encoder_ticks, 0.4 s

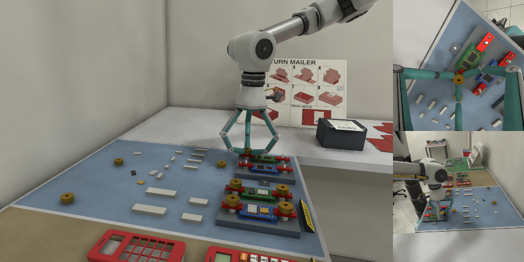R joints 16 79 -44 115 -113 69 120, 317 -362 10, 0 1 -100, -8 100 1, 19, tips 0 -16 166, 14 8 167, -14 8 167. Torso joints 493. Base. Camera 308 315 298, 21 -93 -30, -97 -22 2
2226,2951,1543,3360,765,2838,3418,19,0,-16,166,14,8,167,-14,8,167,493,0,0,2048

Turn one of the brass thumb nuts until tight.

2231,2949,1540,3360,764,2844,3883,4,0,-11,164,7,5,163,-8,4,163,492,0,0,2048
